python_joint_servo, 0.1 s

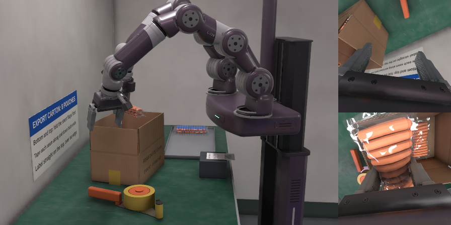R joints -14 26 15 93 -7 42 -132, 493 -101 285, 10 -6 -99, -49 -87 0, 60. L joints 0 33 17 80 -147 -44 92, 562 108 284, 18 -38 -91, 90 43 -1, 94. Torso joints 764. Base. Camera 582 1532 658, -16 -96 -23, -99 17 0
right.servo_j([-0.241, 0.457, 0.254, 1.616, -0.117, 0.735, -2.307])
right.gripper.move(0.060)
left.servo_j([0.008, 0.581, 0.291, 1.399, -2.563, -0.769, 1.609])
left.gripper.move(0.094)
torso.move(0.764)
base.move(0.000, 0.000, 0.000)

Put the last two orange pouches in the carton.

right.servo_j([-0.241, 0.477, 0.269, 1.615, -0.121, 0.699, -2.300])
